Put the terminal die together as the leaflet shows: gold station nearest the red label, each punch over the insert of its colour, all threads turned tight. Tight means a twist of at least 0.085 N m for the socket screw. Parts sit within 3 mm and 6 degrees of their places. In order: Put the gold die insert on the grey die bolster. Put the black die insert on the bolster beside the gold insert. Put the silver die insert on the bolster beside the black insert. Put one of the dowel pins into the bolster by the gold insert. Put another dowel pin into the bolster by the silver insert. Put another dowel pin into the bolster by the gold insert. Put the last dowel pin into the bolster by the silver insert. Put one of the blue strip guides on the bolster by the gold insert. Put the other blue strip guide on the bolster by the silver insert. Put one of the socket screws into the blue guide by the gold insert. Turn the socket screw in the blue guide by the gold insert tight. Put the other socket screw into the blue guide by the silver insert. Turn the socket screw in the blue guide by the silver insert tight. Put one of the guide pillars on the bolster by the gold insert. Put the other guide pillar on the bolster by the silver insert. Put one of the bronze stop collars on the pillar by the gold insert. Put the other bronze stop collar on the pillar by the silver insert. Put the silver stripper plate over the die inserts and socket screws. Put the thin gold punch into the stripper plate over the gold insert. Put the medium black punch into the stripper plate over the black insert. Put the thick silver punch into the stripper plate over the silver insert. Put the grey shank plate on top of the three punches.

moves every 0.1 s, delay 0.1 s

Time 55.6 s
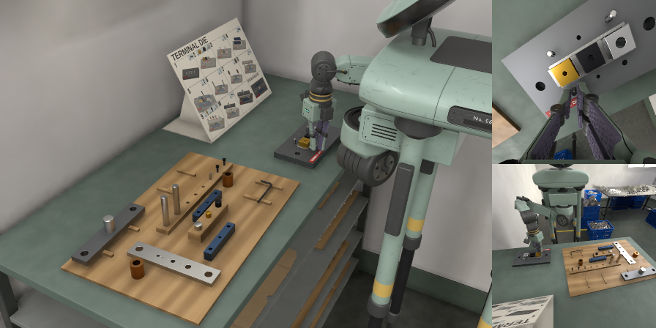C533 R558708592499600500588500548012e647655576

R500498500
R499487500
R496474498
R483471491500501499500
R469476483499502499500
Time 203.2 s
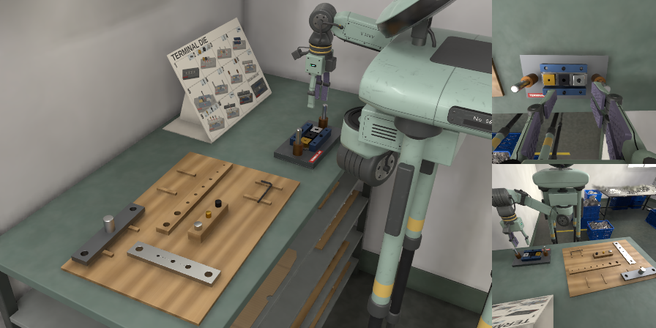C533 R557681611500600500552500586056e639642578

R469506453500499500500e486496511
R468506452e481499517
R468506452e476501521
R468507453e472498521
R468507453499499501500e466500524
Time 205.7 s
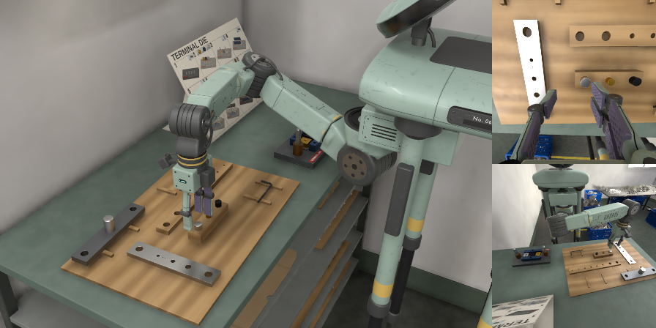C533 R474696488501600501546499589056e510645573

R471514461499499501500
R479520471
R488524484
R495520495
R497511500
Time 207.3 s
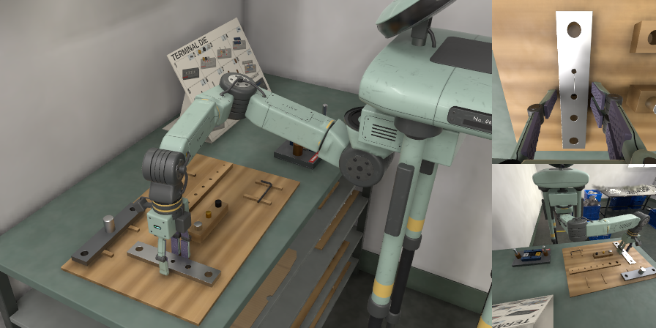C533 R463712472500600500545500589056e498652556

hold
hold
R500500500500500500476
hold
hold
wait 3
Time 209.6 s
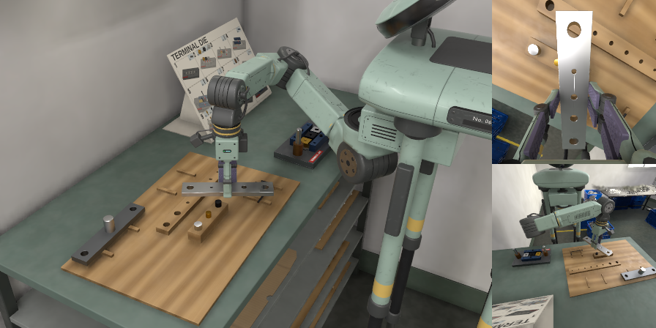C533 R495692518500600500496500600044e536650597

R531488546500486500500e566496521
R531488546500486499500e570493515
R532487546501486499500e572493510
R531487546501486499500e573493504
R531487546500486500500e570498498
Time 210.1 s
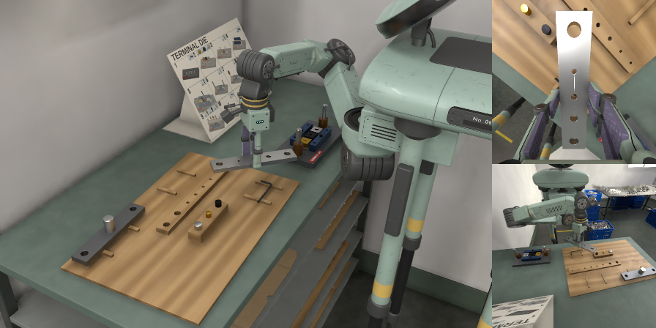C533 R512686543500600500470500595044e571648607

R532487547500486500500e570499492
R531487546500486500500e567495485
R531487546501486499500e564491479
R531487546501486499500e559490475
R531487546500486500500e554489471
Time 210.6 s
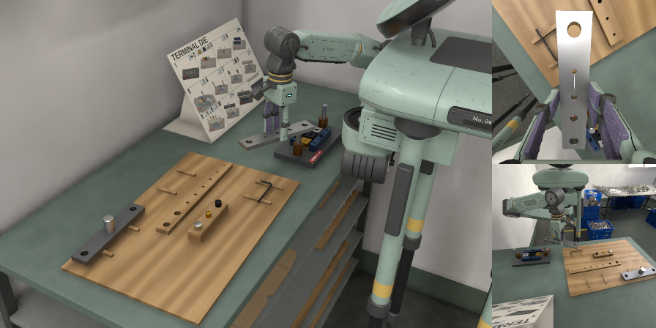C533 R528681566500600500446500584044e607647602

R531486547500486500500e548490470
R531487546501486500500e538493473
R531487545501486499500e530497478
R531489546500486499500e525496479
R528497542500488500500e521499482
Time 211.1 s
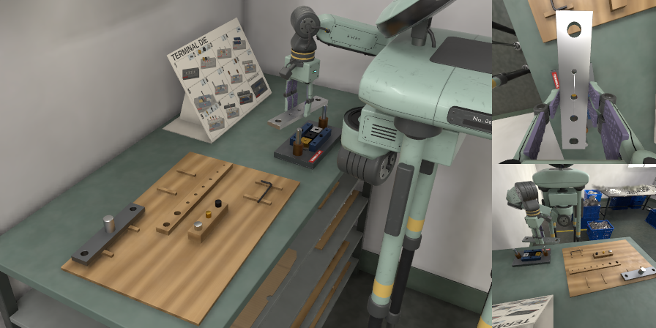C533 R544675590500600500425500566044e630644588

R523506536501490500500e518499484
R516515524501493500500e512504491
R510521515501496500500e509511497
R503523507500498500500e507512500
R501520503e504502497
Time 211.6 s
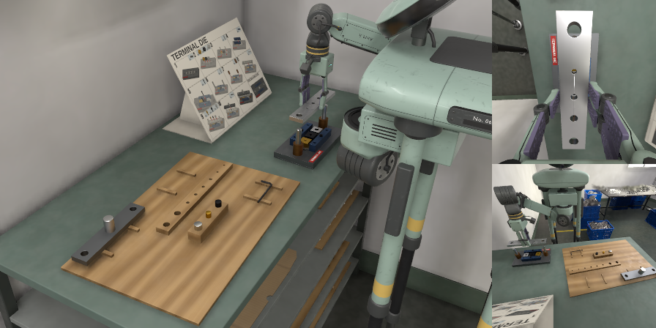C533 R555681606500600500415500553044e638646582

R500510500e503497496
Re501497498
hold
hold
hold
hold
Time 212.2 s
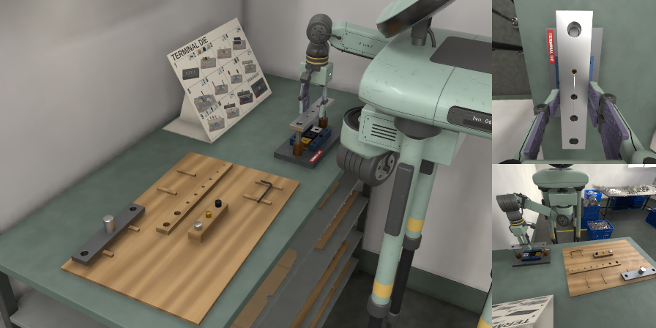C533 R556687607500600500415500553044e639647581

hold
R500497499
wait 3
R501500500
R501503501
R501505501
R500507500
R500514499
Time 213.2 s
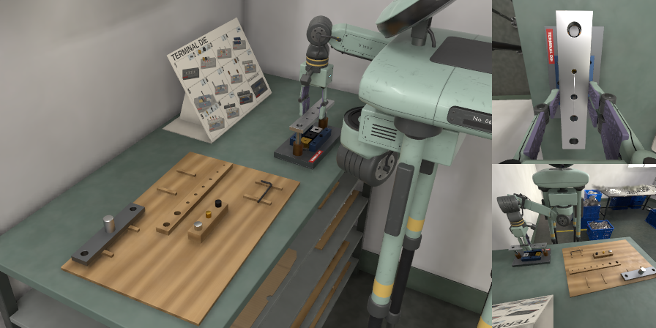C533 R556689607500600500415500553044e640648581

R500520499
R501520500
R500517500
R501509500
hold
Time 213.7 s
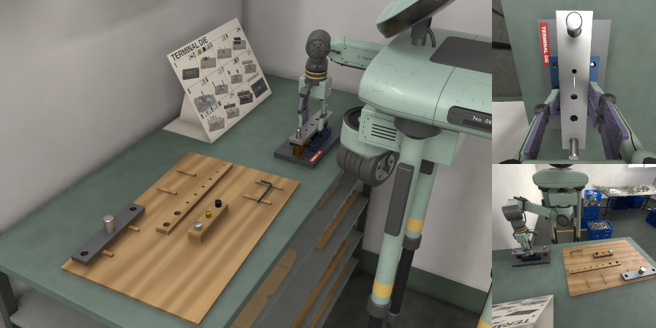C533 R556699607500600500415500553044e641653582

hold
hold
R500500500500500500512
hold
hold
hold
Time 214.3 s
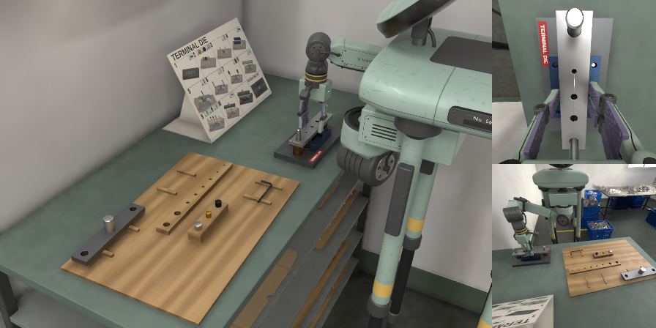C533 R556700607500600500415500553047e641654582

hold
hold
R500492499
R499478498
R494467492
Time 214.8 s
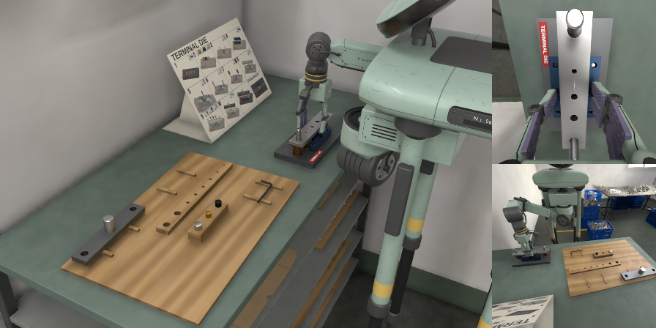C533 R556699607500600500415500553056e641653582

R486464481e489474500
R477472470500501500500e485473502
R471486461500502500500e481476505
R469498457500503500500e477490514
R468503456e472497521
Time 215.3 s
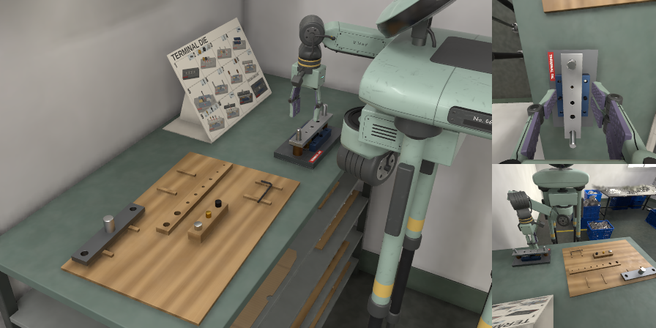C533 R547684595500600500416500554056e635642582

R466504455499502500500e468494522
R466504455499503500500e461495524
R467504455499503501500e455502527
R467505455499502501500e451500525
R467505456499502501500e446497520
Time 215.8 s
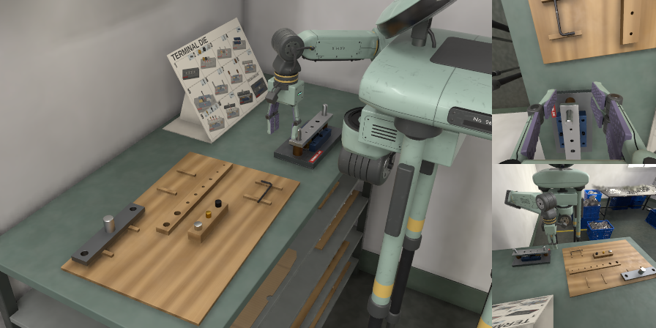C533 R530686572500600501418500558056e616639594

R468504456500502500500e441497517
R467504455500502500500e432503517
R466504455499503501500e428508513
R467504456499503501500e428510507
R468504456e431505498
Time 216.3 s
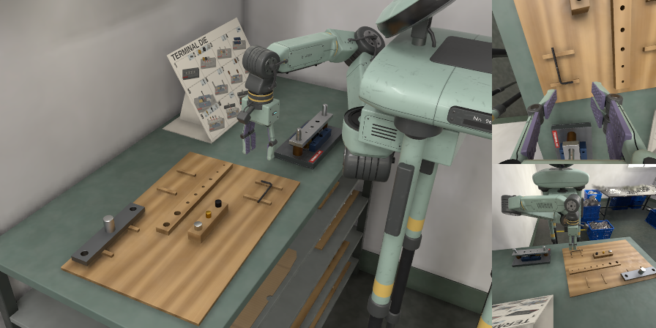C533 R512688548500600501421500561056e582639603

R467504456500502501500e432503491
R466504455500503501500e434502485
R467504456e437506481
R468504456499502500500e440508477
R468507457499502500500e447504474
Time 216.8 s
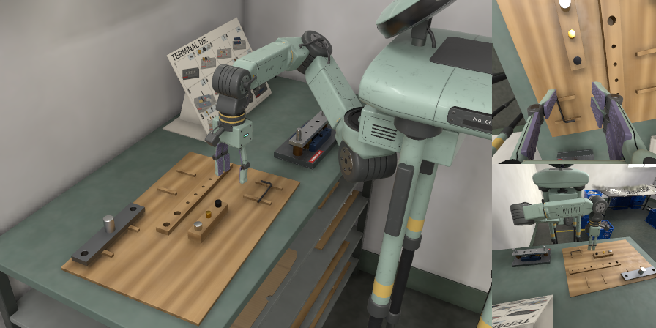C533 R495690525500600501423500564056e546640598

R471513462500502501500e458499474
R478518471
R487523484499501501500
R495521495
R499511500
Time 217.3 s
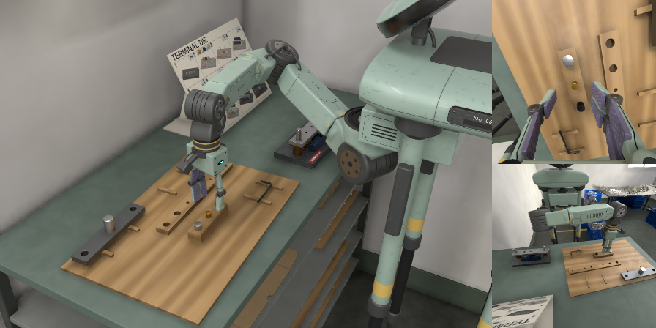C533 R482698507501600501425500566056e525642586

hold
hold
R500505501500500501469
R500510501
R500512501
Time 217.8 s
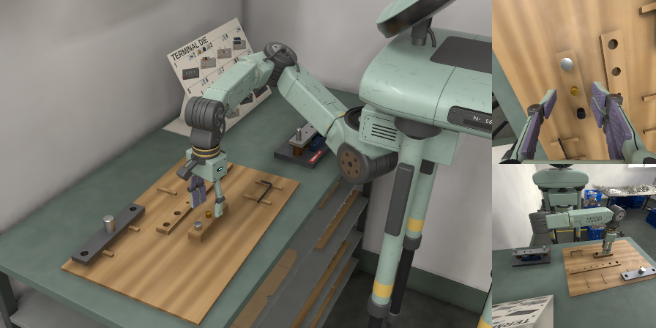C533 R482701507500600500425500567056e525643587

R500511501
R500507500
hold
hold
hold
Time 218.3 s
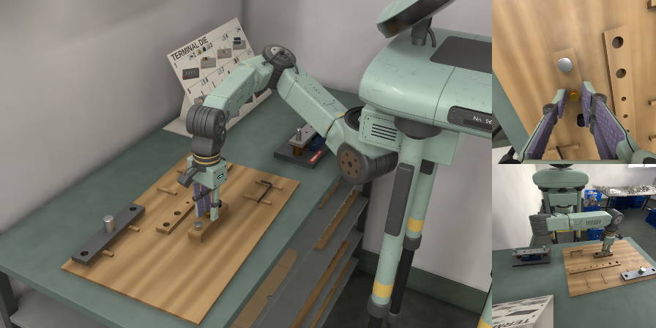C533 R482706508500600500425500567025e524645587

R500499500500500500475
hold
R500500500
hold
hold
hold
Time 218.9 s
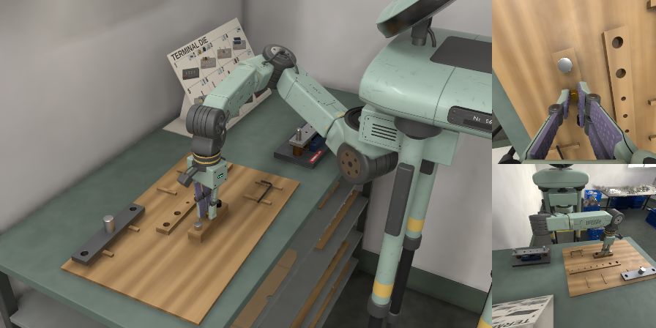C533 R482706508500600500425500567012e524645587

R500492500
R500478500
R504466506
R512461517500501500500
R521467529500502500500
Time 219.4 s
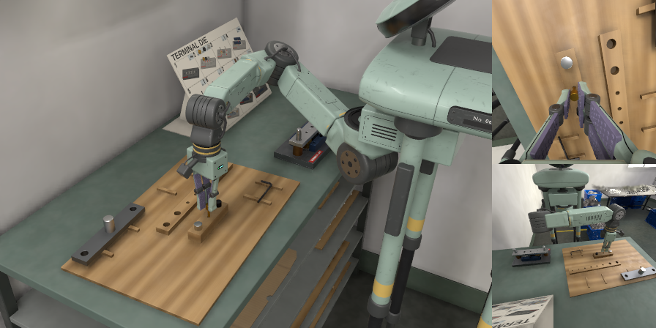C533 R482698508499600500425499567012e526642587

R529480538500503499500
R533490543500503499500
R533493545500503499500
R534493545501503499500
R535493547501503499500
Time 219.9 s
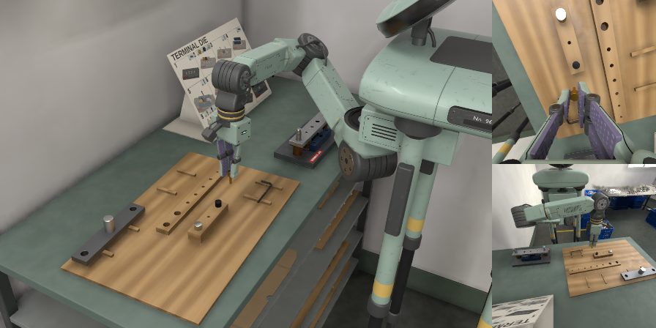C533 R497687527499600499429500570012e549642600

R535493547500503499500e561513516
R534493545500503499500e567503508
R534493545501503499500e573495500
R534493545501503499500e573493492
R535492546500503499500e571496487
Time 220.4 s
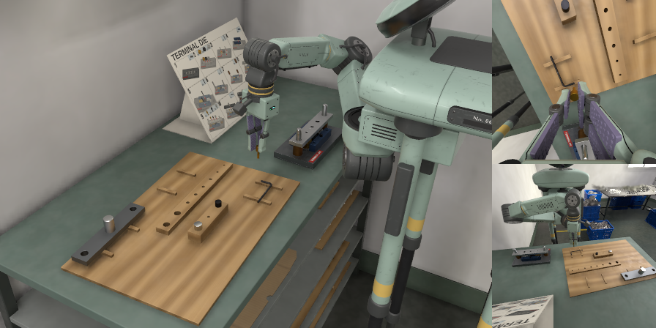C533 R515683551499600500433499574012e583646606

R534492546500503500500e567496481
R534492546501503500500e563494476
R534492546501504499500e554498476
R534492545501503499500e546499475
R534493545500503499500e542497473
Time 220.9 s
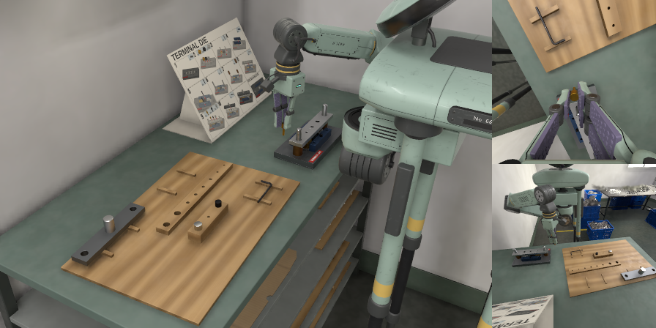C533 R533678575499600500437499578012e617645596

R531498542500503500500e536493471
R528506538501503500500e528500478
R521515529e519509488
R513523519501501499500e514504490
R506526510e510498490
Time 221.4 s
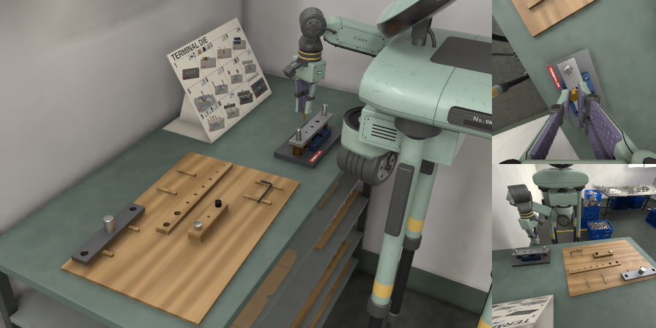C533 R549680596499600500441500581012e635646585

R503524504e507501494
R501517501e505505498
R500508500
hold
hold
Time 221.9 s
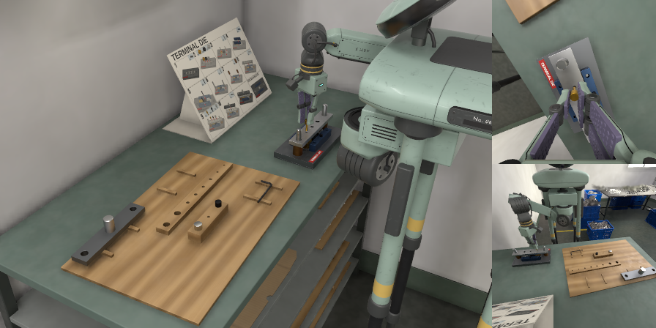C533 R551690598500600500441500581012e638647582

R500503500
R499505500500501501500
R499506500
R500507500
R500509500
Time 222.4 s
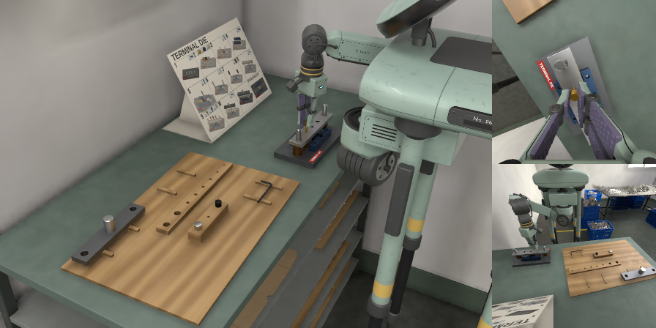C533 R551692598499600501442499581012e638648582

R499510500
R500513500
R500516500
R500511500
hold
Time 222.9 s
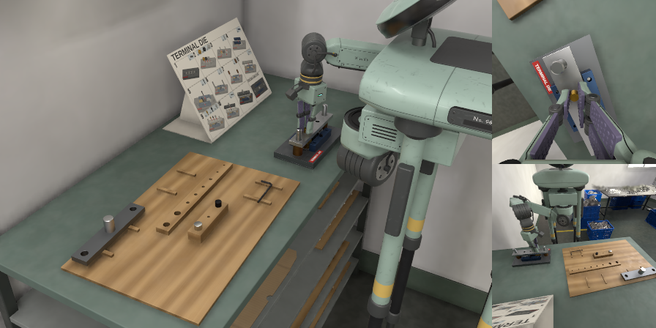C533 R551697598499600501442499581012e639650583

hold
R500498500
R499491500
R499484499
R499483499
R499489499500499500500
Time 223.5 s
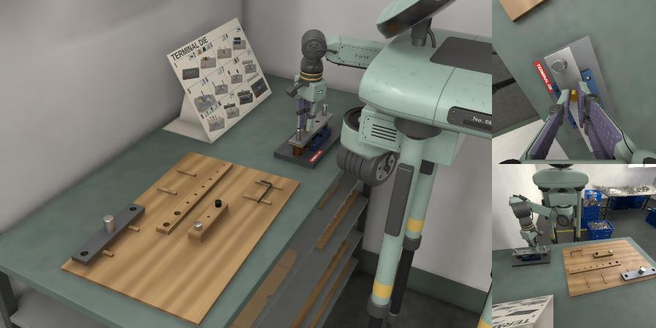C533 R551694598499600500442499581012e639649582

hold
hold
hold
R500503500
R500506500
R500509500
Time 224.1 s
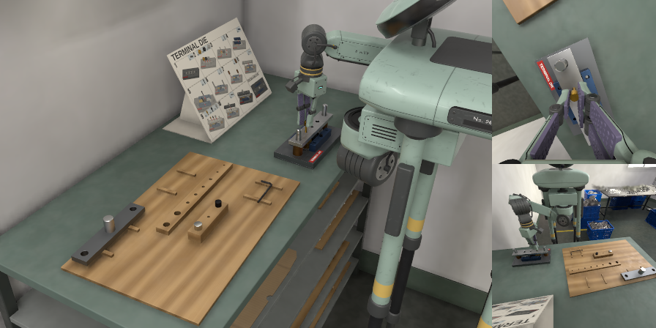C533 R550691598499600501441499581012e638648582

R500510500
R500513500
R500515500
R500511500
hold
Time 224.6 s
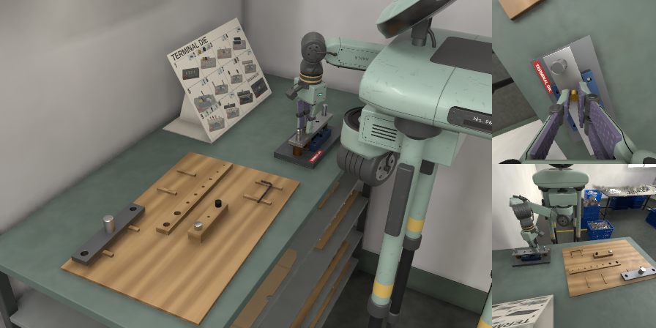C533 R551697598499600501441499581012e639651583

R500505500499501499500
hold
hold
R500502500500500500516
R500496499
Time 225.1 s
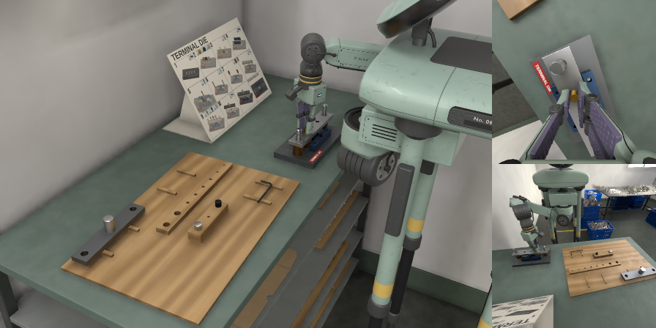C533 R551697598500600500442500581012e639651583

R499483499
R498469497
R490464487e489476499
R480466475e482470501
R472480465e475482512
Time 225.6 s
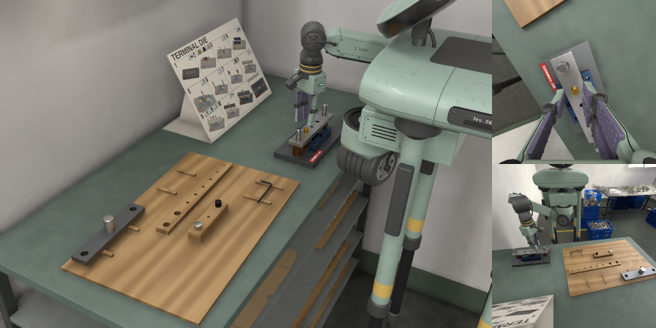C533 R549687596499600500442500581028e636645582

R468495459500501500500e469493521
R466505456e463500527
R466507456e458497525
R464508455499501500500e451498526
R465507457e448496522
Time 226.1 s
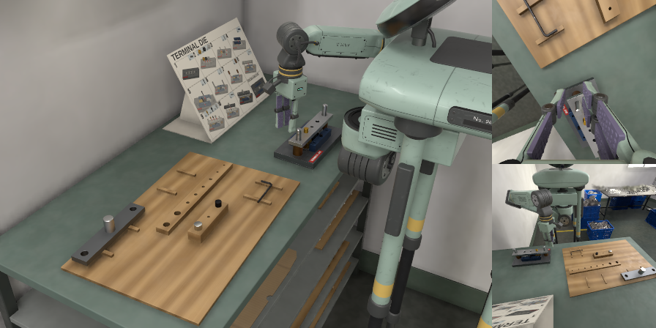C533 R532683575500600501442499582028e619639593

R466507457e444497519
R466507456e440498516
R465507455500501501500e432502514
R465507456e430506510
R465507456499501501500e429507504
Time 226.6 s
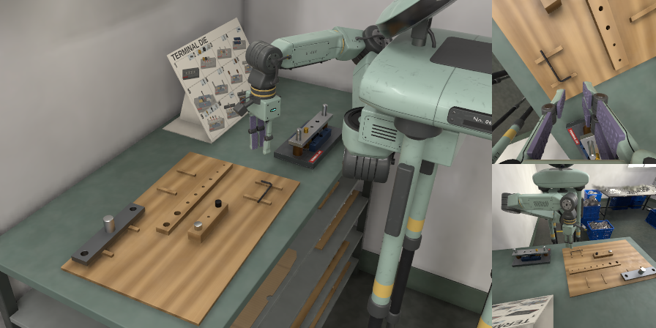C533 R514687552500600501444500583028e588637602

R465507456e428510498
R465507456e432506491
R466508457e433511486
R468512460500501501500e442509483
R472518466
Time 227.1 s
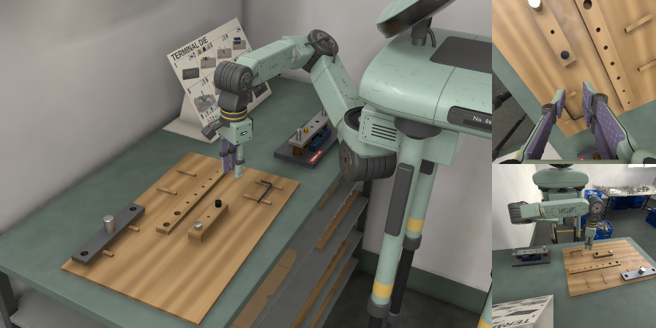C533 R496690529500600501444500583028e550640600

R482523478
R492523490
R497516498
hold
R500501500499500500500
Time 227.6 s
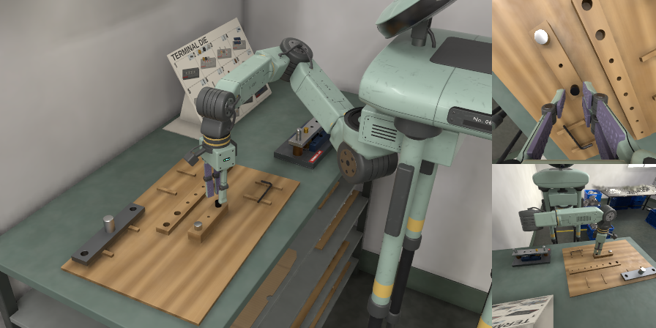C533 R487700518500600501445499584028e536643594

hold
R500501501
R500505501
R500509501
R500512501
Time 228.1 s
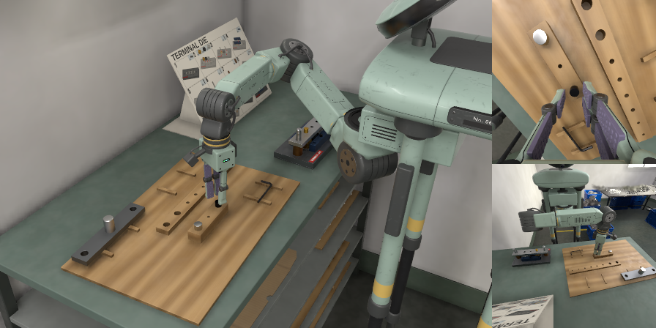C533 R487702519500600500445500584028e536644595

R500511501
R501507500
hold
hold
hold
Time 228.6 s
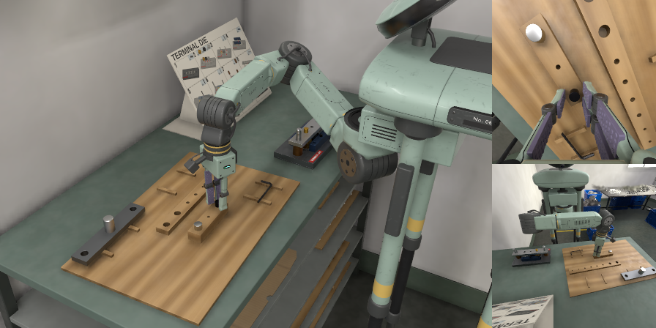C533 R488706519500600500445500584028e536646595

R499500500500500500479
hold
R500500500
hold
hold
hold
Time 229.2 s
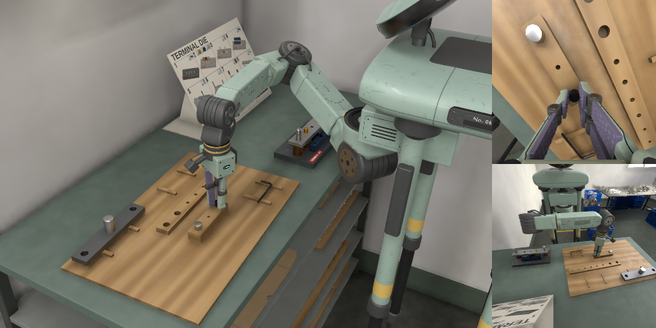C533 R487706519500600500445500584015e536646595

R500492500
R500478500
R504466506
R512462516500501500500
R521468527500502500500
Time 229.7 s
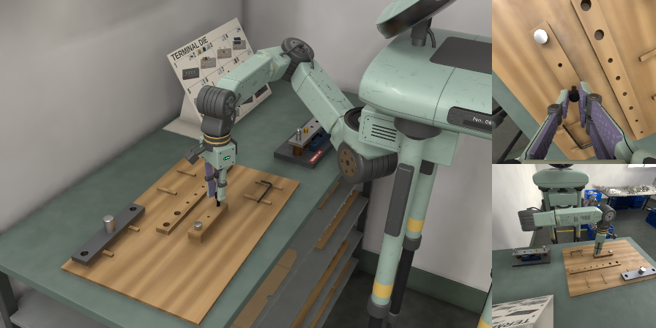C533 R488698520500600500445500584015e538642595

R528479537500503499500
R532489542500503499500
R534493544500503499500
R535493544500503499500
R535493545501503499500e560510510
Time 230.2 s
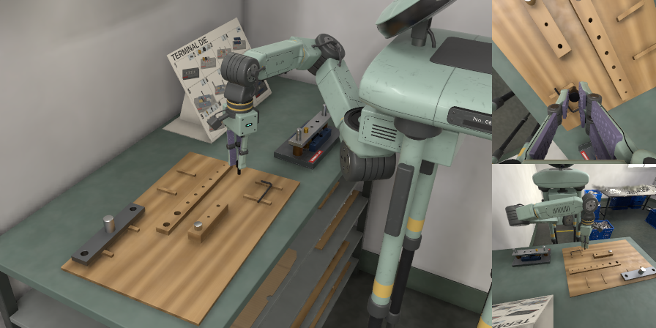C533 R502687538499600499449500586015e562644604

R534493545501503499500e565501502
R535493545500503499500e571495494
R535492544500503499500e567498490
R534492544501503499500e563497485
R534492544501503499500e560494479
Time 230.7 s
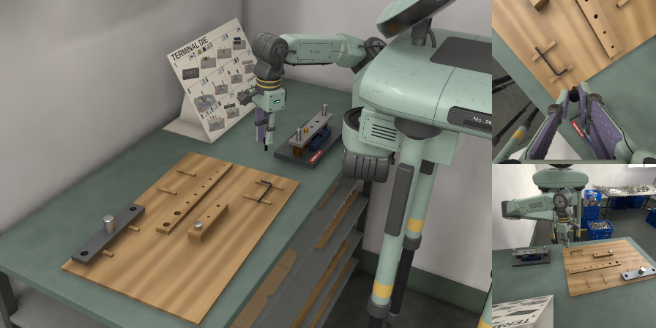C533 R521683561500600499454501589015e596647605

R534492544501503500500e556494475
R533492544500503500500e549494473
R533492544500503499500e543496474
R534493544501504499500e537494473
R533493543501503500500e531496475
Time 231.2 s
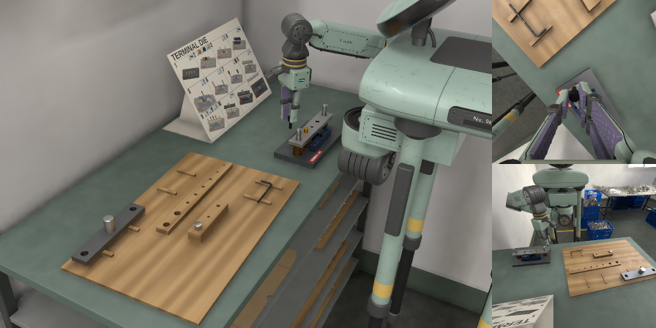C533 R539678585500600499459501591015e625645592

R532497541501503500500e526493475
R527506536501503499500e520499482
R521516528e514508491
R513523518e511515497
R506526509
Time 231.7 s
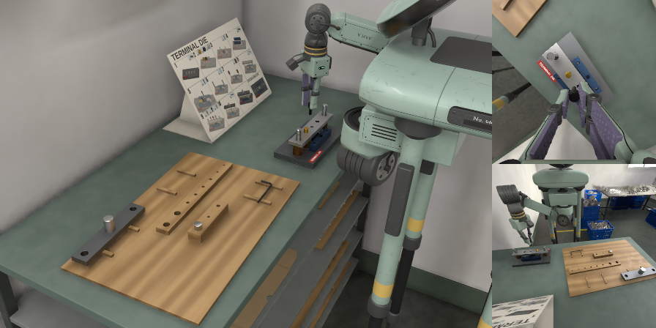C533 R554680604500600499464501593015e637645581

R502524503
R500517501500501500500
R500508500
hold
hold
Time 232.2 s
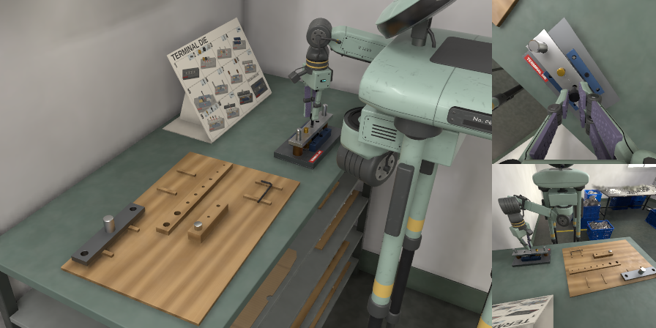C533 R556690607501600500465500594015e640650582

hold
R499502501500499501500
R499505501
R500508501
R500510500
R500513500
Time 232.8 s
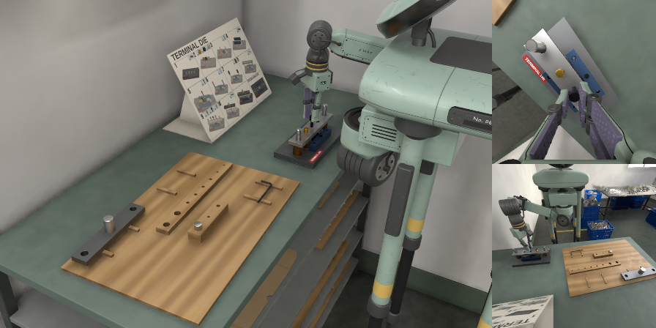C533 R556692607500600500464500593015e640652582

R500515500
R500510500
hold
R500500500501500500500
hold
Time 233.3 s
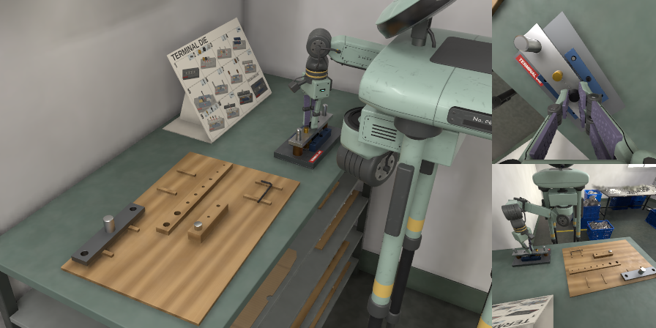C533 R556697607500600500464500593015e641654582

hold
R500500500500500500516
hold
hold
hold
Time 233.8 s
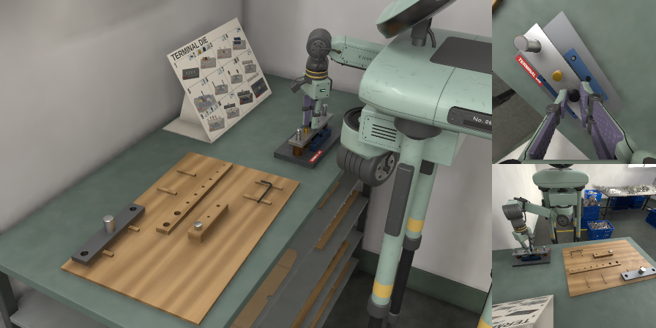C533 R556697607500600500464499593022e641654582

hold
hold
R500497500
R499485499
R497471497
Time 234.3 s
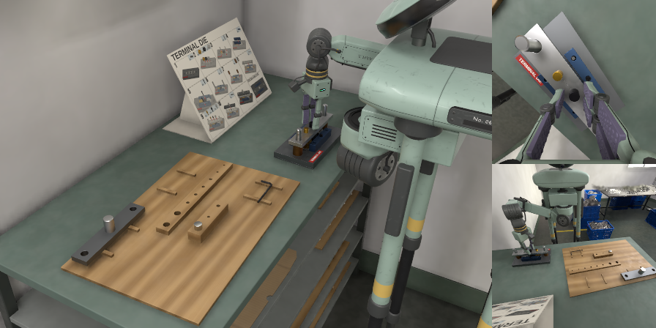C533 R556696607500600500464499593031e641654582

R491464487
R483466475
R474478464
R470494458499501500500e480477506
R468503454499501500500e476487514
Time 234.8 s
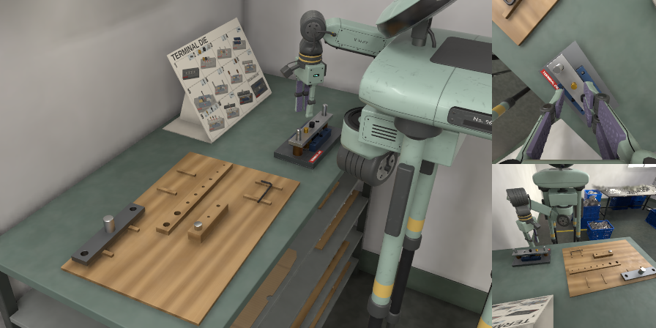C533 R547681595500600501464499593031e635644583

R468505454e470496521
R467506454e463501526
R468506456499501500500e459497524
R468505455e453497523
R468505455e449495520
